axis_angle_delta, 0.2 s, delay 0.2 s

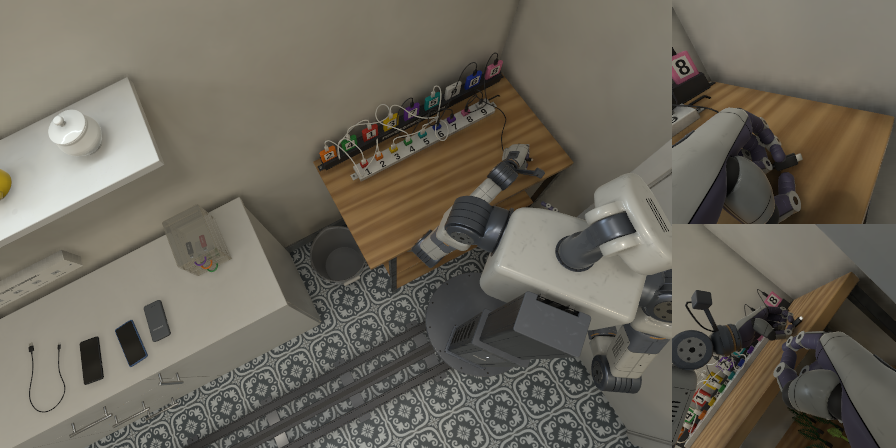R 292 11 842, -4 100 2, 100 4 2, 0, tips 33 78 94, 29 110 121, 6 40 64, -10 37 59, -22 37 54. L 499 108 827, 27 -39 -88, -95 -22 -20, 4, tips 18 -33 107, 19 -61 107, 6 -43 74, -10 -40 66, -22 -39 60. Base. Camera -323 255 2256, 23 25 -94, 42 -90 -13

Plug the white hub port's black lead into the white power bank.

right position: 0.0 0.0 0.0; thumb: 0.0 0.0 0.0; index: 0.0 0.0 0.0; middle: 0.0 -0.1 0.0; ring: 0.0 0.0 0.0; little: 0.0 0.0 0.0
left position: 0.5 0.1 -0.5; rotation: -0.05 1.00 -0.01 0.2; gripper: 0.4; thumb: 0.0 0.0 0.0; index: 0.0 0.0 0.1; middle: 0.0 0.0 -0.1; ring: 0.0 0.0 0.0; little: 0.0 0.0 0.0
base: 0.0 0.0 0.0
